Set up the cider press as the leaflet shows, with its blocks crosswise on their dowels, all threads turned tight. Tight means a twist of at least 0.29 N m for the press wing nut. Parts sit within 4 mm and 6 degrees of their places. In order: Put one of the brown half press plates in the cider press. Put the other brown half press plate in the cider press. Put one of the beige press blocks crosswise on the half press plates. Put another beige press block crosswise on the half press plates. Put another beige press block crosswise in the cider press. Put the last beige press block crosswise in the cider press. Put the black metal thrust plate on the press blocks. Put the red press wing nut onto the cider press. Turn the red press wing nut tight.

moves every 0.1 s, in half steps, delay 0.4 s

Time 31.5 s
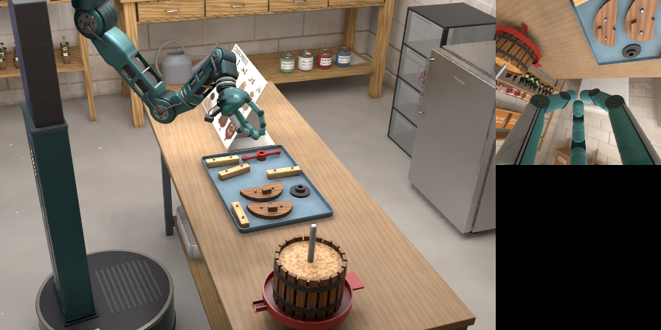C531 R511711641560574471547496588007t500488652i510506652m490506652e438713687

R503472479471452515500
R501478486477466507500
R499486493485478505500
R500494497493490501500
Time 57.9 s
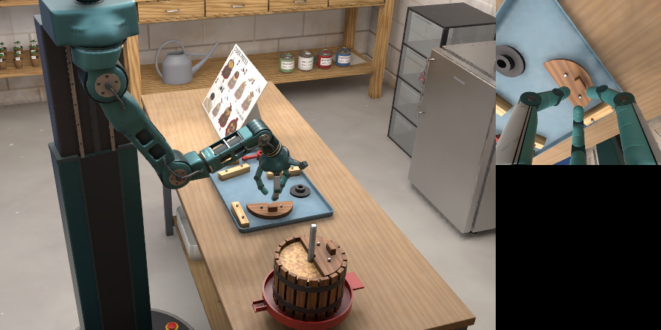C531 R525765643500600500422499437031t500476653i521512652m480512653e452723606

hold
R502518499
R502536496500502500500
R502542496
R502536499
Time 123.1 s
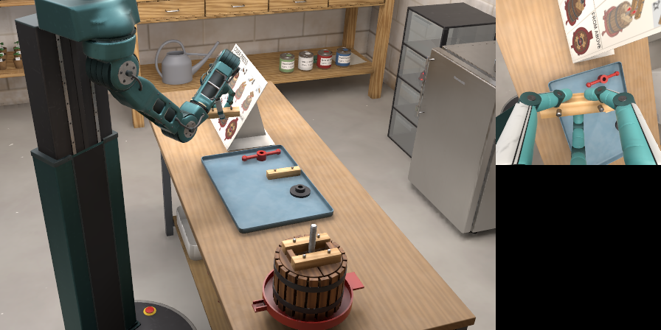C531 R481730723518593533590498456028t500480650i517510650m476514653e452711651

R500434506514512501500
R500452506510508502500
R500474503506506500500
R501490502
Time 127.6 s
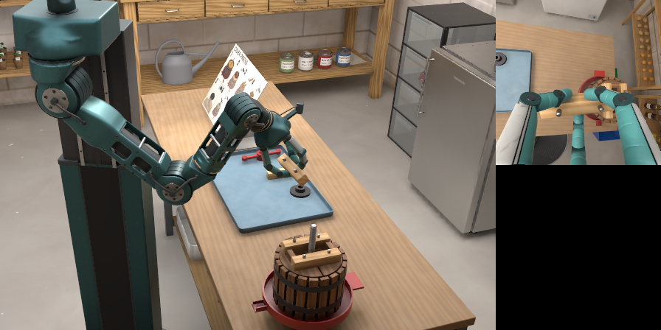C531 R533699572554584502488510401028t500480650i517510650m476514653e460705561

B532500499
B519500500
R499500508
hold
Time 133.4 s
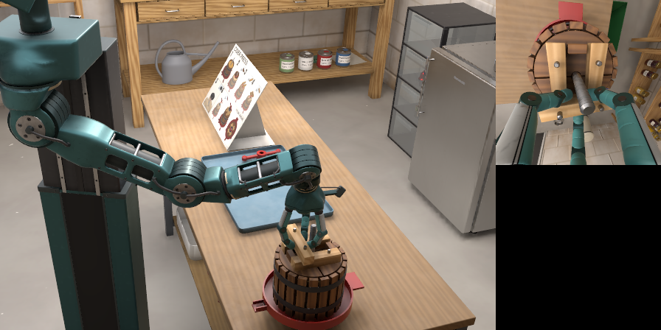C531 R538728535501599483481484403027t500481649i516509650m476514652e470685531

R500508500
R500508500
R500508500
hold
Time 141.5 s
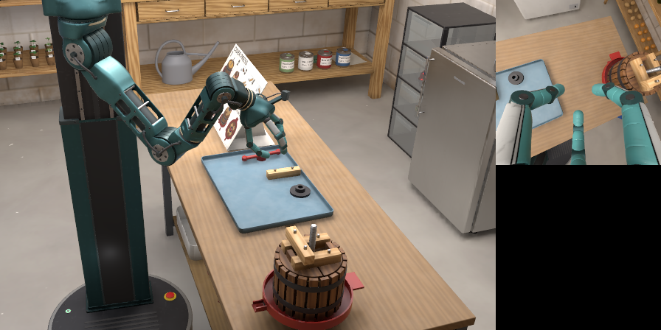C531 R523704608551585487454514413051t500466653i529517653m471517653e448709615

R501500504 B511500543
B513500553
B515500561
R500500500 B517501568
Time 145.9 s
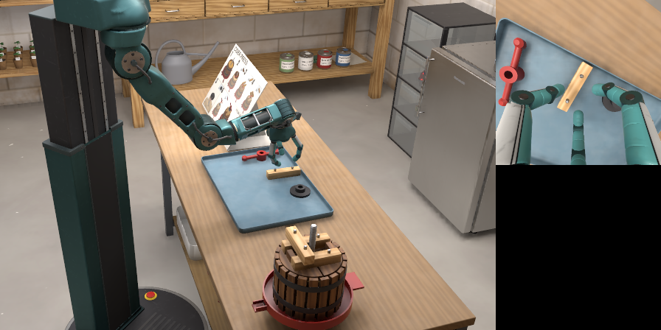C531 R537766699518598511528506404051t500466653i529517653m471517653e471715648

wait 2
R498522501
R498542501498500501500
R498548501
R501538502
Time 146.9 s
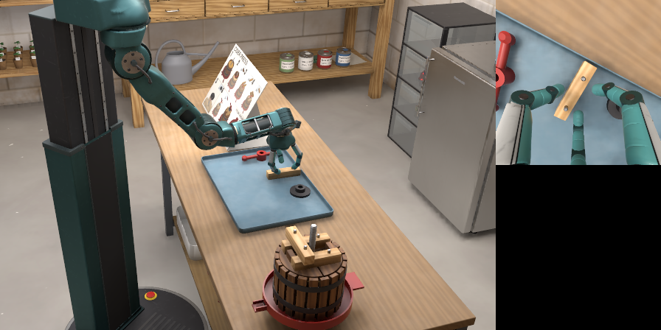C531 R537774699517598511528505404051t500466653i529517653m471517653e472715649

hold
R500500500
hold
hold
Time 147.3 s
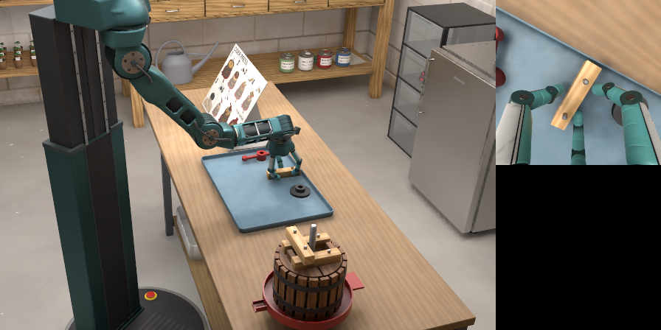C531 R536780699517598511528505404051t500466653i529517653m471517653e472715649

Rt500506500i495497500m505497500
Rt500511500m509495500
Rt500505500i495497500m505497500
Rt500505500i495497500m505497500
Rt500503498i496497498m504498498
Rt500508497i492495496m509495496
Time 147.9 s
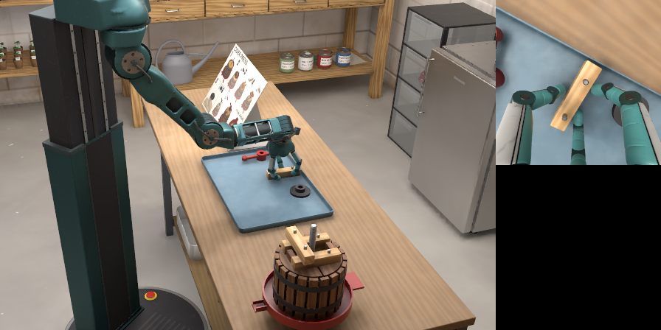C531 R537780699517598511528505404045t500470653i527515653m473516653e472715649

Rt500512495i488493494m513492494
Rt500513495m511493495
Ri493495497m507495497
Rt500513495i495496498m505496497
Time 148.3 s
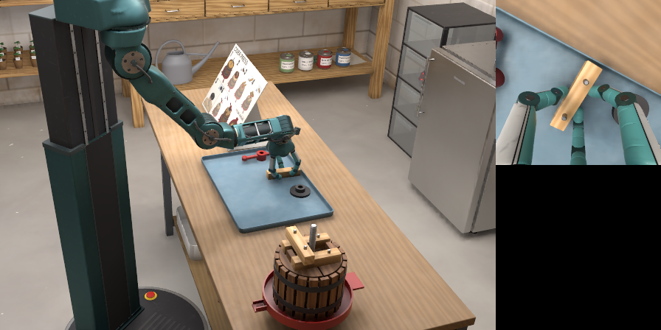C531 R537780699517598511528505404035t500473653i522513652m478513652e472715649

Ri496496498m504496498
Ri496495498m504495498
Ri496495498m504495498
Ri497495498m504494498
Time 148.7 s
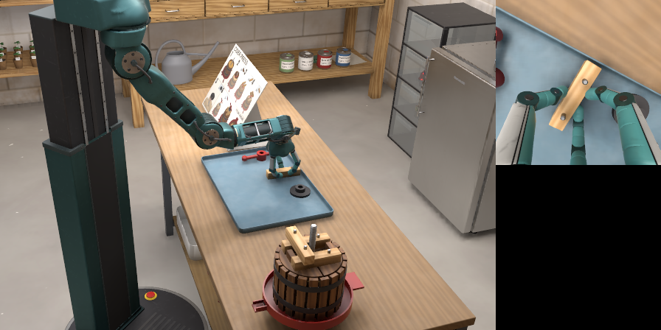C531 R537780699517598511528505404029t500473653i518510650m482510650e472715649

R500490500i497494498m503494497
R500476500i497494498m503493497
R500454500i498493498m503493497
R499432498i498493498m502493498
R504420486502502499500i498493498m502492498
R510418462503508497500i499493498m502492498
R516428436505514493500t500514494i499493498m502492498
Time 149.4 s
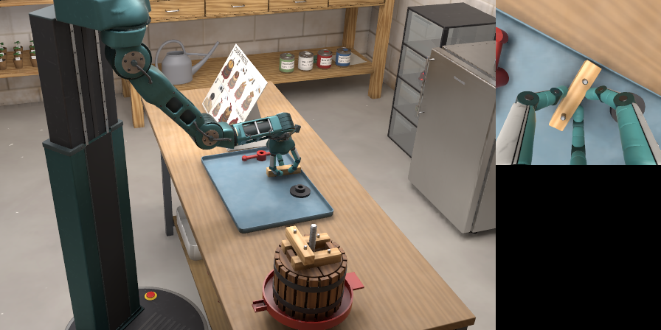C531 R537776699517598511528505404029t500473653i518510650m482510650e472715649

R520446414508520488500i499493498m501492498
R521460405508522482500i499493499m501492498
R521464405512522477500i500493499m501492498
R522462407510522475500i500492499m501492498
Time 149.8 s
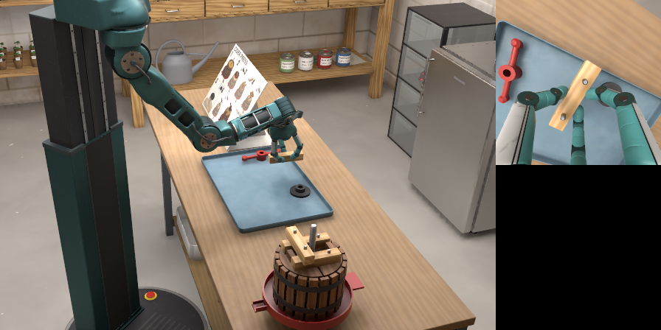C531 R538760694520597512525506403029t500473653i518511650m482510650e471716646

R522462404507524475500i500492498m501492498
R524462402506524479500i500492498m501492498
R524464402504524486500i500492498m501492498
R525462404503524492500i500492499m501492498
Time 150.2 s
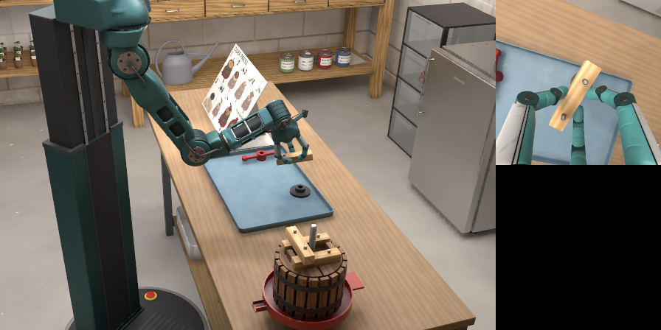C531 R543750674536592515511512401029t500473652i519511650m482510650e465722636

R525460404502524496500i500492499m501492498
R525460404499524498500i500492499m501492498
R525462404499522498500i500492499m501492498
R527460403499522498500i500492499m501492498
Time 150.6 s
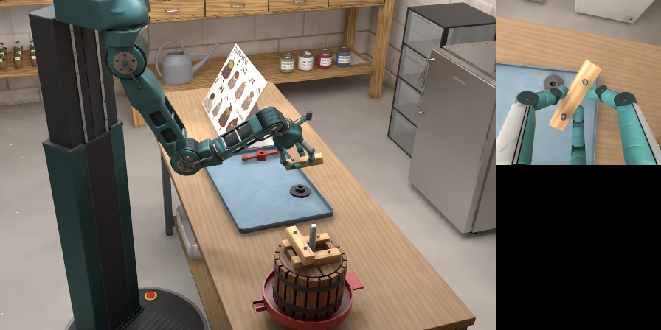C531 R548742653550586511495515401029t500473652i518511650m482510650e460725628

R527460403500524500500i500492499m501492498
R525460404500522500500i500492498m501492498
R524462402500522497500i500492498m501492498
R525460404499522496500i500492498m501492498
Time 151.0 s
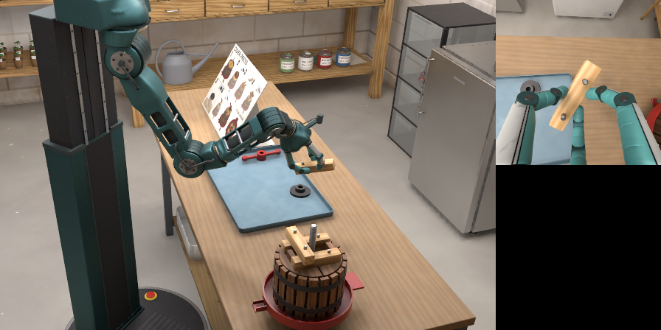C531 R553734632552585503479516404029t500473652i519511650m482510650e463723622

R525460404500522497500i500492499m501492498
R525460404500520497500i500492499m501492498
R524460402500520497500i500492499m501492498
R524460402499518498500i500492499m501492498
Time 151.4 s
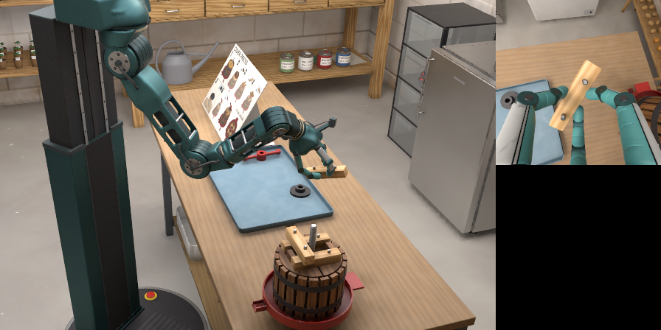C531 R559726611553585495463517408029t500473652i518511650m482510650e470719614

R525460404499518498500i500492499m501492499
R527460403499518498500i500492498m501492498
R527460403499518498500t500514494i500492498m501492498
R525460404499516496500i500492499m501492498
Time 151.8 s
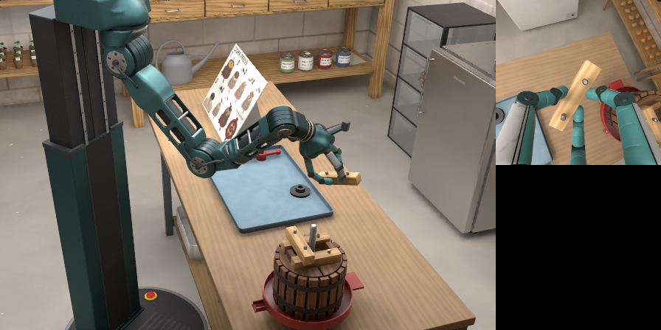C531 R564717590553584487451518415029t500473652i519511650m482510650e475712605

R522460404498516494500i500492499m501492498
R522462409498514494500i500492499m501492498
R520466422498512494500i500492498m501492498
R515474442498508494500i500492498m501492498
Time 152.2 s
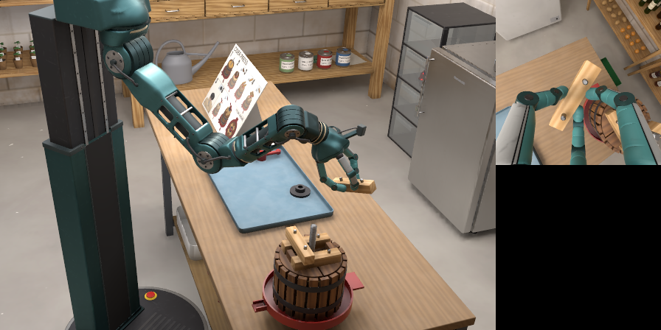C531 R570709569551583480440518422029t500473652i518511650m482510650e481702595

R510482460498506494500i500492498m501492498
R506490476497504497500i500492499m501492498
R502496490i500492499m501492498
Ri500492499m501492498
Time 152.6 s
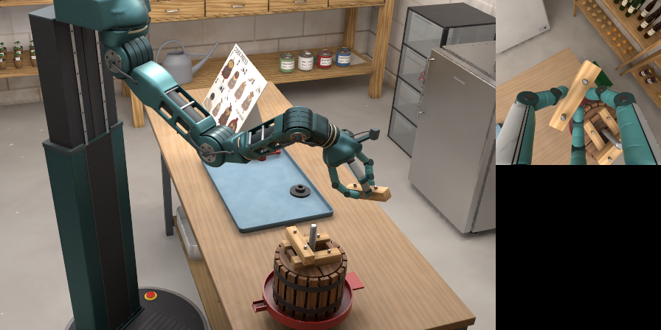C531 R574701551552581474434520428029t500473652i518511650m482510650e485692586

Ri500492499m501492498
Ri500492498m501492498
R496500498501502502500i500492498m501492498
R489502496504506505500i500492498m501492498
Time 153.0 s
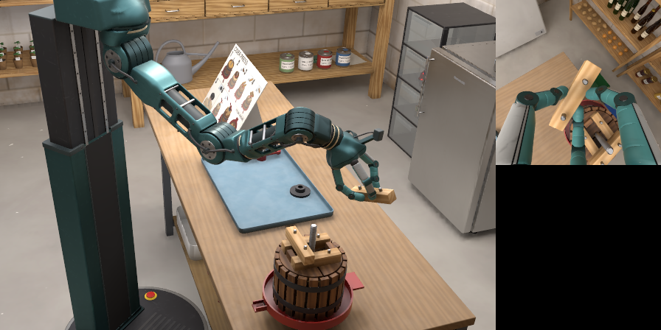C531 R575699546553580472433520429029t500473652i519511650m482510650e485688583

R476502494508510509500i500492499m501492498
R465506490512514514500i500492499m501492498
R456508486514520519500i500492499m501492498
R450510482517524522500i500492499m501492498
R447510482517526522500i500492499m501492498
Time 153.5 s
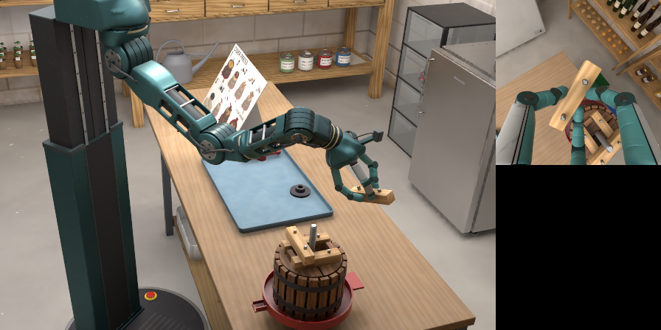C531 R574700546552581472431520430029t500473652i518511650m482510650e485688583

R446510481515526524500i500492499m501492499
R447514482515526524500i500492498m501492498
R447524482515528524500i500492498m501492498
R456542486511522519500i500492498m501492498
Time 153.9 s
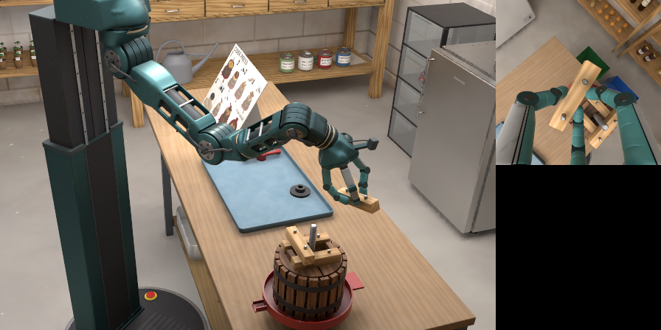C531 R565702543537589475420517442029t500473652i519511650m482510650e484687581

R474562491506514513500i500492499m501492498
R489568496i500492499m501492498
R497556500500502503500i500492499m501492498
R500538500i500492499m501492498
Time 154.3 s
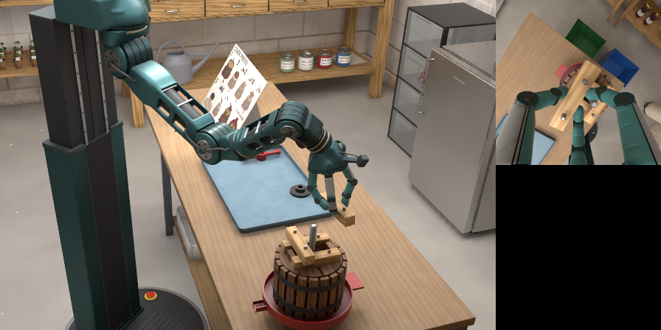C531 R553706539517597480408508461029t500473652i518511650m482510650e483686579

R501522502i500492498m501492498
R500512503i500492498m501492498
Ri500492498m501492498
R500502500i500492499m501492498
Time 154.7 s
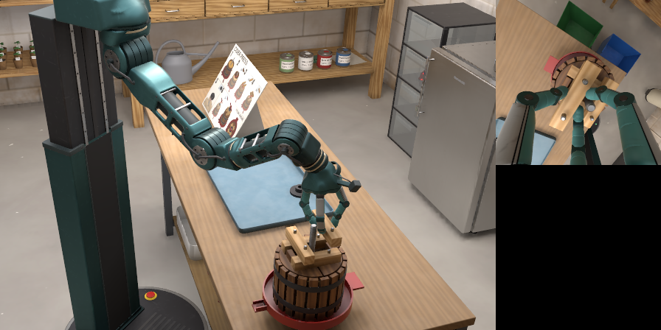C531 R549718538509598483405503468029t500473652i519511650m482510650e481691580

Ri500492499m501492498
Ri500492499m501492498
Ri500492499m501492498
Ri500492499m501492498
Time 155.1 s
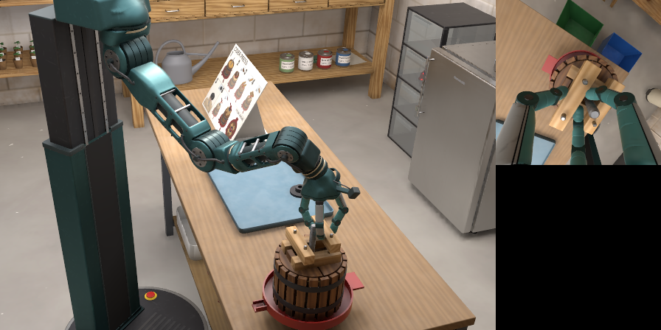C531 R549722538509598482405503468029t500473652i518511650m482510650e480693581

Ri500492498m501492498
Ri500492498m501492498
R500502500i500492498m501492498
R500506500502500499500i500492499m501492498
R497508500i500492499m501492498
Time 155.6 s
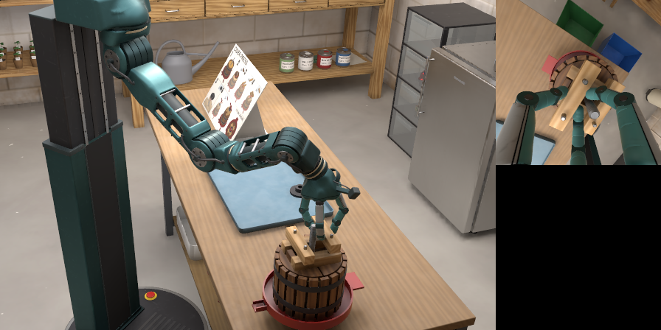C531 R549722538509598482405503468029t500473652i519511651m482510650e480693581

R497510500500500497500i500492499m501492498
R497510500i500492499m501492498
R498510501i500492499m501492499
R500508500i500492498m501492498
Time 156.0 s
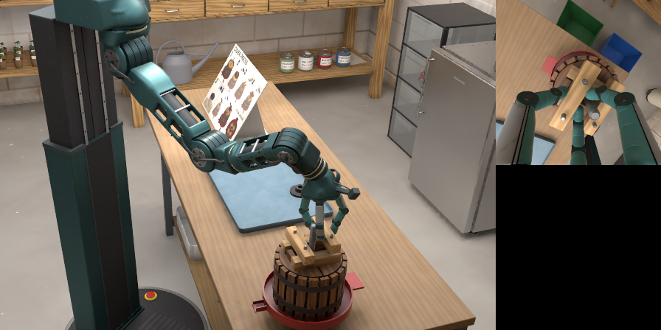C531 R549722538510598483406504467029t500473652i518511650m482510650e480693581

R500510500i500492498m501492498
R500510500i500492499m501492498
R500512500i500492499m501492498
R503510500i500492499m501492498
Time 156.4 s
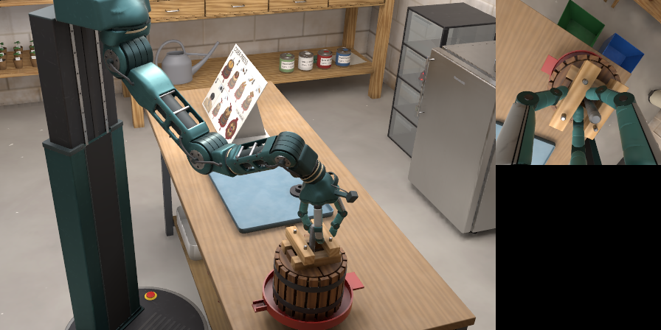C531 R549725538511598483406505467029t500473652i519511651m482510650e479695581

R501510502i500492498m501492498
R500508500i500492498m501492498
Ri500492499m501492499
Ri500492499m501492498
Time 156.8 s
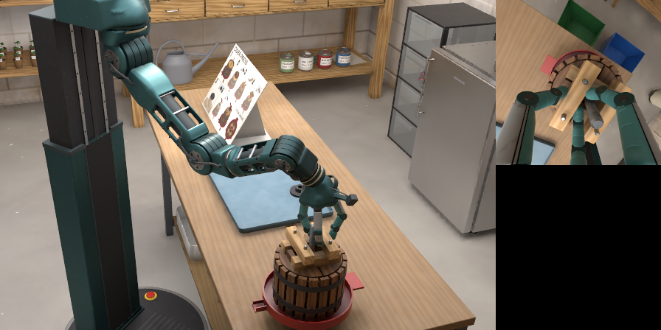C531 R549727538511598483406505468029t500473652i519511651m482510650e479695581

R500500500i500492499m501492498
Ri500492499m501492498
R502502499i500492499m501492499
Ri500492499m501492499
Ri500492499m501492498
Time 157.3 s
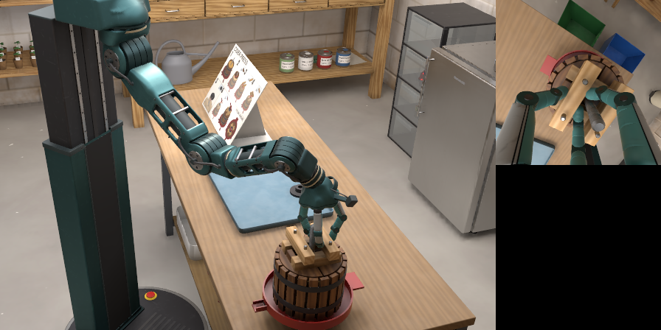C531 R549727538511598483406505467029t500473652i519511650m482510650e478696582

Ri500492499m501492498
R500502500t500507497i500496499m500496499
Rt500499500i500500501m500500501
Ri501501500m499500500
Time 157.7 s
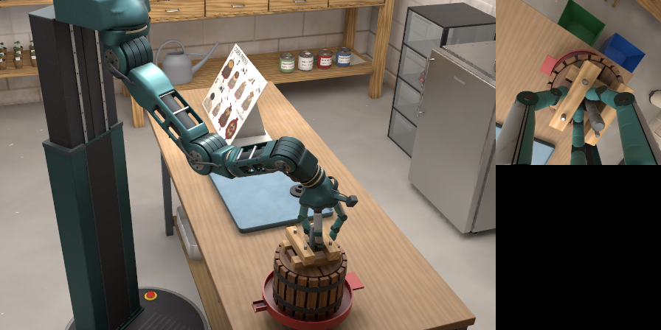C531 R549727538511598483406505467029t500473652i519511650m482510650e478695581

R501502502t500499500i502501500m498501500
Rt500499500i502501500m498501500
Rt500498500i503502500m497502500
hold
Ri502501500m498501500
Rt500501500
hold
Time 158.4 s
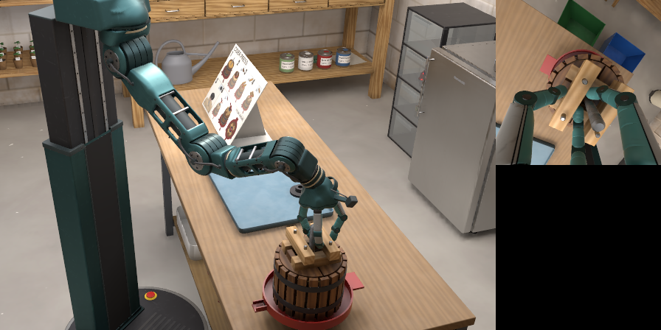C531 R549728538511598483406505468034t500470652i520512651m480511651e478696582

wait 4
R500490500
R500474500
R500452500i501501501m498501501
R500430500
R500422518t500499500i502501501m497502501
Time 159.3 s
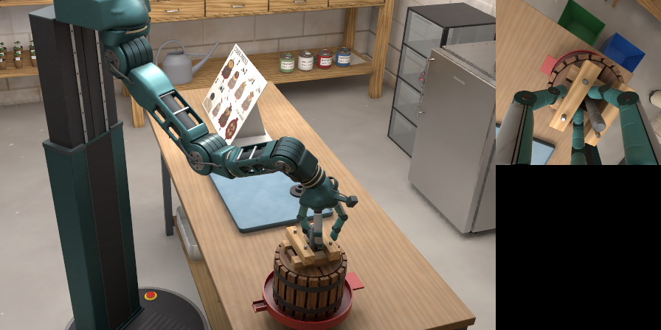C531 R549728538511598483406505467038t500470652i523513651m478513651e478696582

R499430554503498500500i502501501
R499462588500494494500i503502501m497502501
R499506612496492483500
R497540625491492471500
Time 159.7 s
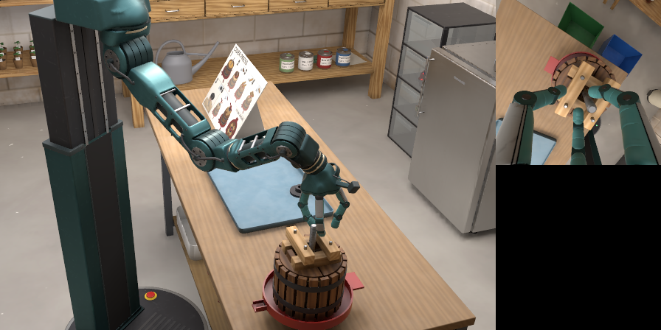C531 R549716538511598483406505467040t500470652i524514651m476514651e480692580

R495552629489490460500
R494554624492488460500
R494554622495486467500
R496556620501486480500
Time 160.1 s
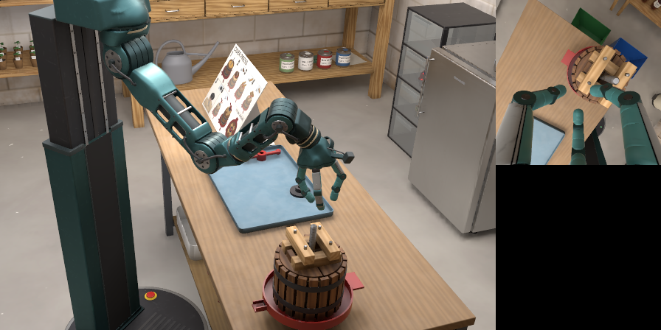C531 R549711558521596481408513463045t500469652i526515652m473515652e481698587

R500558619508486491500
R502558618510486496500
R500558619510484499500
R497556619510484499500
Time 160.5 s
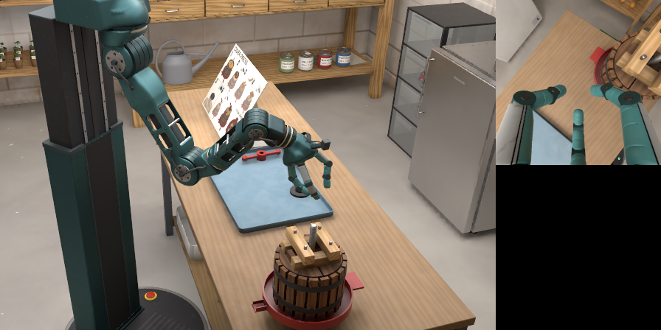C531 R549722584546586479418533454045t500469652i527515652m473515652e465720607

R499556618510484499500
R502554618510484505500
R502554618509484513500
R503554619506484529500
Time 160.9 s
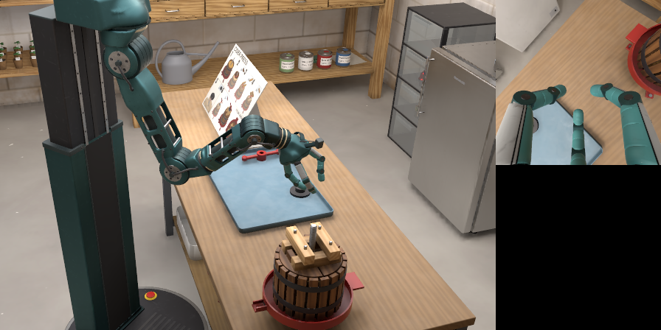C531 R549734610550586490424538448045t500469652i527515652m473515652e454727618

R504554618502486546500
R506552619499486554500
R507554621495488555500
R503550611494490542500
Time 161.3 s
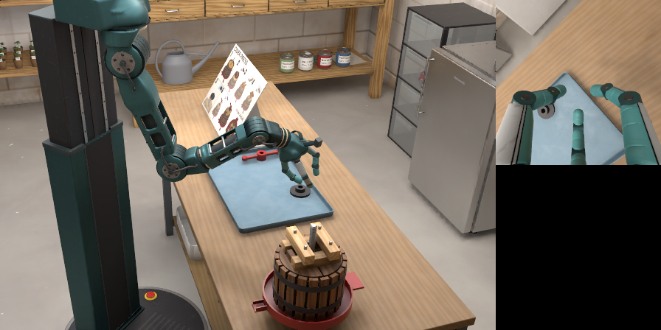C531 R549746636545590500427536442045t500469652i527515652m473515652e450729625

R501542592497490524500
R498536565499492511500
R499532541
R500528524
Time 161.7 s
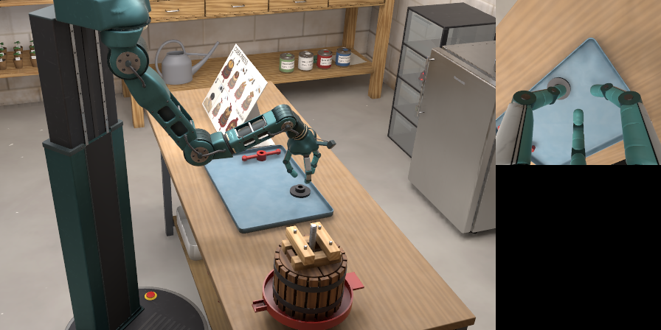C531 R550758661508600501425506435045t500469652i527515652m473515652e467721635

R501520513
R501512507
hold
R500502500500498500500
